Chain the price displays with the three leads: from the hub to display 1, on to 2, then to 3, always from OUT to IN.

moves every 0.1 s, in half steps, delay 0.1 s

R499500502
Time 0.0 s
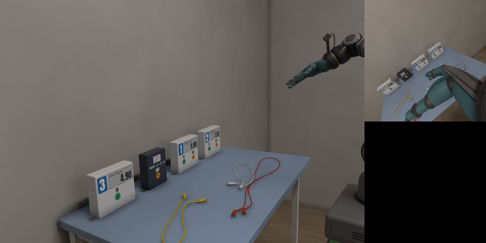C511 R600517514418540459476540588080t513490603i518589604m503590605e666514438

B503502501
B512508505
B524517509
B535525513
B543532517
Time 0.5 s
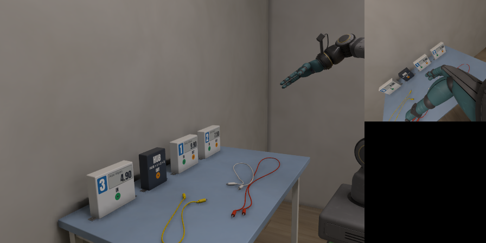C511 R585517514419540457473540588080t513490603i518589604m503590605e656514439

B548535519
B550537520
B548536519
B544532518
B537526515
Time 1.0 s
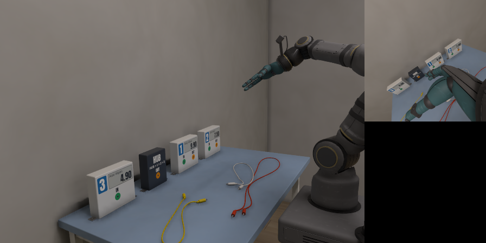C511 R549518510423541452468540586080t513490603i518589604m503590605e626514440

B528520511
B516512506
hold
hold
hold
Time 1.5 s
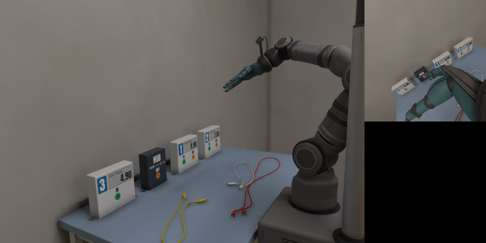C511 R542517509423540450466540585080t513490603i518589604m503590605e617514440

hold
hold
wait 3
Ri498500500m500490501
Ri497500500m500463490
Ri496500500m501450470
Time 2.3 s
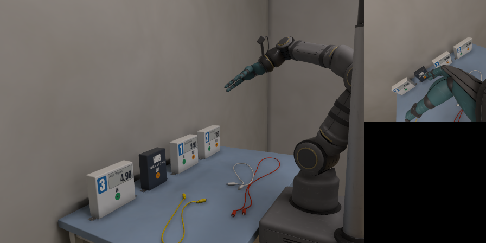C511 R542517509423540450466540585080t513490603i517589604m503584606e617514440

Rm502461461
Ri498500500m502481469
hold
Rm500498494
Rm500500496
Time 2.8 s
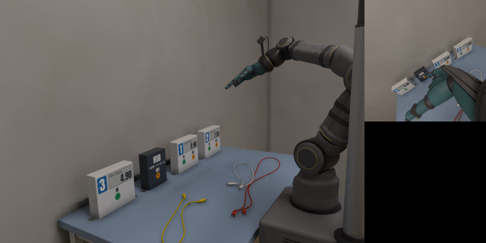C511 R542517509423540450466540585060t513490603i513589604m505536566e617514440

R493498505t500505501i500496501
R487494510502502504500t500509500i499491499
R470488519504504508500t500511496i500490497
R451478530506506515500t500513489i500488489
R431470543507508521500t500512487i500488487
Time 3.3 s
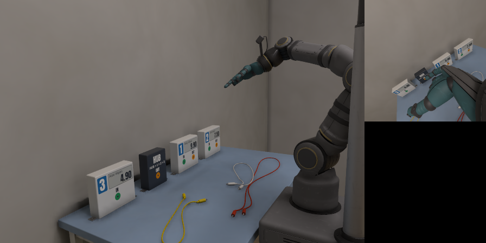C511 R537515512420538453466537587041t513502600i513576601m505537563e615513443

R414464552507510526500t500511490i500490490
R405462560508514529500t501511495i501490496
R401464562507518531500t501510498i501490499
R398466562507522531500t501505499i501495500
R398470562504524531500i500495500
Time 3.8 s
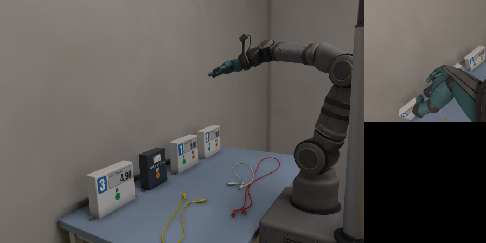C511 R516506525409522464469525592018t514517591i514560591m505537563e609509453

R399480564501526531500
R401488565498530529500i500498500
R402500563495532526500t500502500
R406512561490536523500t499501500i500499500
R424520552488532519500t500504499i501494498m500500498
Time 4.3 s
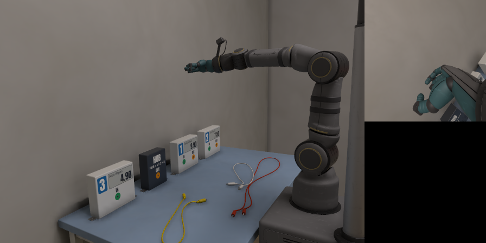C511 R495503538402503483484521596016t514518590i514558592m505537563e597507464

R449520536490524513500t500501500i500499500m500500499
R470516522494516508500t501505499i501496499m500500499
R479514514495512503500t500501501i499503501m500500501
R483512512496510502500
R483512512496510502500
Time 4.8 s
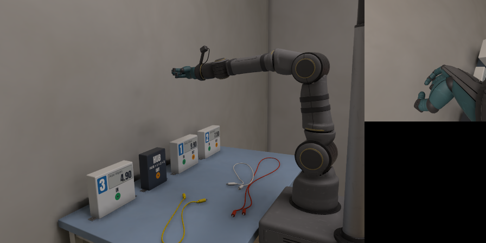C511 R484507546400495500498527596012t514522590i514556591m505537562e591507469

R483514515495510503500t500499500i500501500
R482516514495510503500
R483520515493510502500e474504500
R483520512493508499500e467504490
R485514506496508499500e463504479
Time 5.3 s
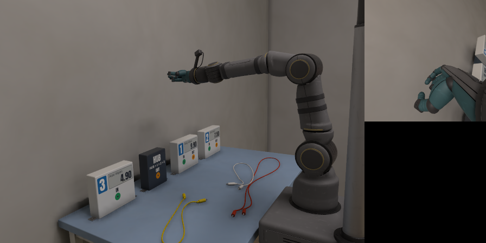C511 R481511549400493506504531595013t514521590i514557591m505537562e586508470

R486512505496510499500e463506473
R488510503497510500500
R489512507496510502500
R490516510494510501500
R488516509494508501500
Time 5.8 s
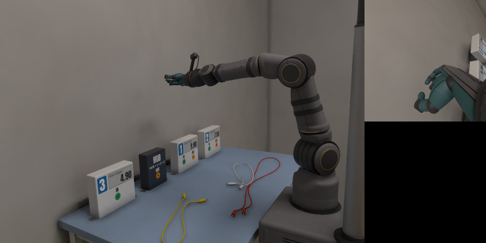C511 R478514550401493513510534593013t514521590i514557591m505537562e578509465

R487516507494508501500
R487524510493510499500
R479550514487520497500
R470576512482528494500
R466592504477532490500
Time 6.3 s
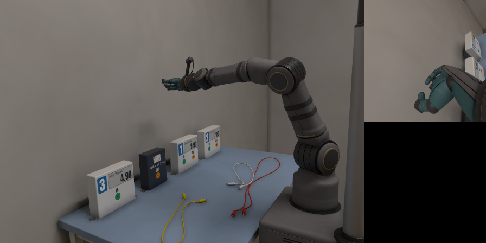C511 R474524553404497526523542588013t514521590i514557591m505537562e562517456

R473600499476534489500
R479604494474532485500
R486610489474532482500
R492610481473530479500
R498610473474528477500
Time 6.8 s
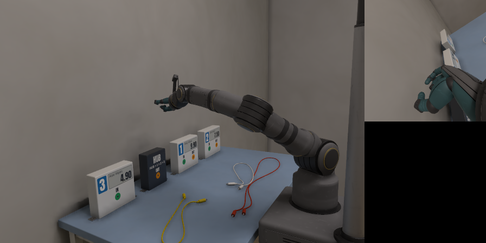C511 R469549551414516548549553569013t514521590i514557591m505537562e541542446

R505606468474526475500
R510604462474524475500
R512602456474524472500
R515600451475522470500
R519592446473520469500
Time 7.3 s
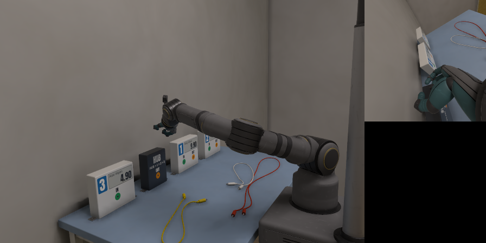C511 R471574542431543558572552547013t514521590i514557591m505537562e537553444

R523588442475518467500
R525582439475516467500
R528580435475516467500
R531576435475514467500
R533570435476514466500e494526498
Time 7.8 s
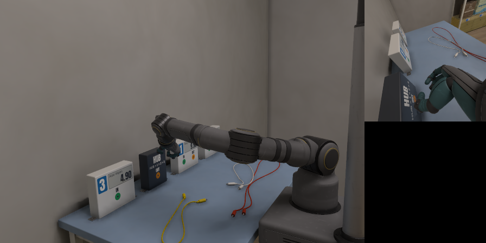C511 R478594527453570555588538527013t514521590i514557591m505537562e536558442

R535562433477512464500
R537556430476512463500
R540552427476510463500
R540548430477510464500
R538542436477508467500
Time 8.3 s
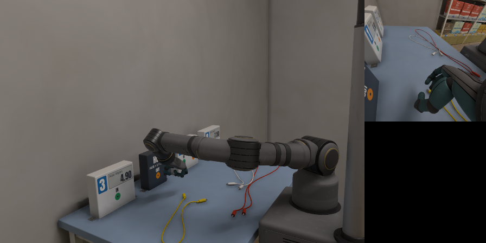C511 R488608510481588543598515513013t514521590i514557591m505537562e536562440

R530536445481508472500
R524526460486506479500
R515518474491504485500
hold
hold
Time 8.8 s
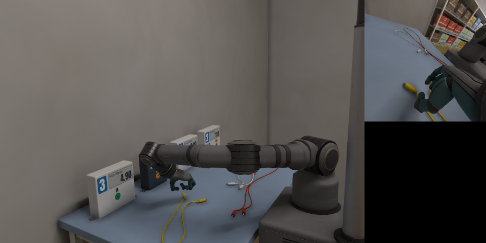C511 R493614501497594535600500508013t514521590i514557591m505537562e536564440

hold
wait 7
R503500502
hold
hold
R500498503
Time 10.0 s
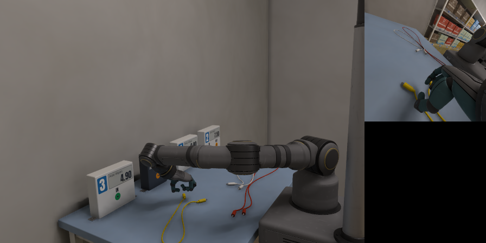C511 R493614501497594534600500508013t514521590i514557591m505537562e536564440

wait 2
R502504507
R503510512
R507522523498502499500
R508534535
R509542537500504500500
R505540532
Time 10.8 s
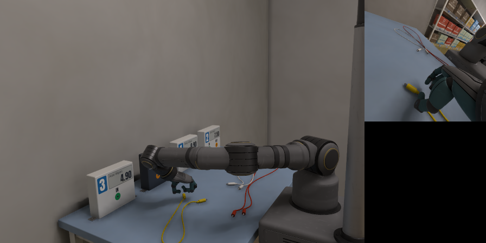C511 R494619505498594534600499507013t514521590i514557591m505537562e534567444

R504534521
R503528510
R502518504499500502500
R502512501
R502512501
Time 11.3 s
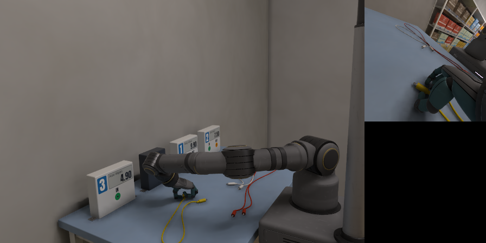C511 R495625508498594534600500506013t515521590i515557591m505537562e533569445

Ri499501501
hold
Rt499499502
Ri499502502
Rt498499502
hold
Rt498499502i499502502
R500508503
R500504503i499503503
R500502503
Rt498498502
Rt498498502i499504502
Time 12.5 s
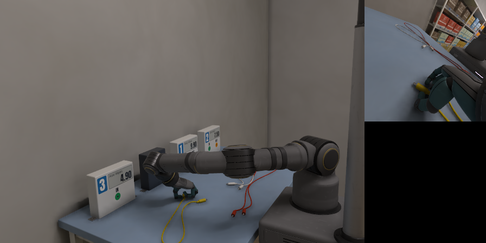C511 R495625509498594534600500506013t514522591i514557592m505537562e533568445

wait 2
Rt500502501i500497501
Rt501505500i501495500
Ri501494499
Ri501494499
Ri500495500
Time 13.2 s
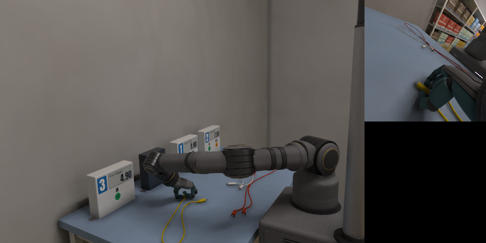C511 R495625509498594534600500506006t515526591i515552592m505537562e533568445

R502504501t500501500i501495500
Rt499502500i500497500
Rt499498500i500499500
Rt500505497i501494496m500500499
Rt501512494i503488493m500500497
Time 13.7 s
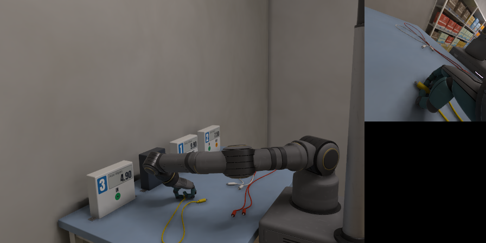C511 R495625509498594534600500506002t515527589i516548590m505537562e533569445

Rt501517491i503485490
Rt502515493i503487492m500500497
Rt502516492i503485491m500500497
hold
Ri503486492m500500497
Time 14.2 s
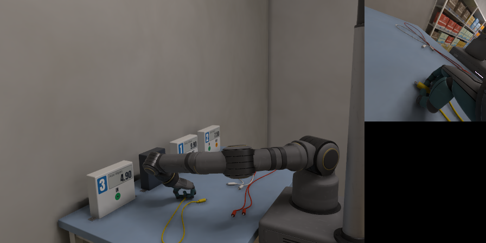C511 R495625509498594534600500506001t515528589i516546590m505537557e533569445

Rt502514493
Rt501513494i502488493m500500498
R500496500t501512495i502489494m500500498
R499490502t501511495m500500498
R499478504500498500500t501510495i501490494
R498464509500494500500t501506498i500494497m500501498e504488495
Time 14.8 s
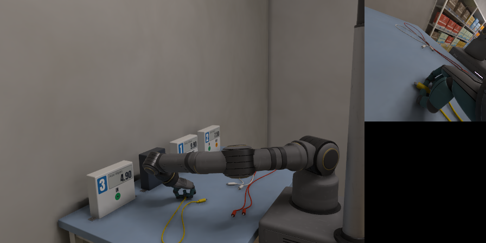C511 R495624508498594534600500506001t515528590i517547591m506537554e533568445

R493446515499486502500t501503499i499497498e502484494
R487436523499480504500e504474495
R481434534498472506500i500497498e506464499
R479440540497466508500e506466499
R477452543497460508500i501496498
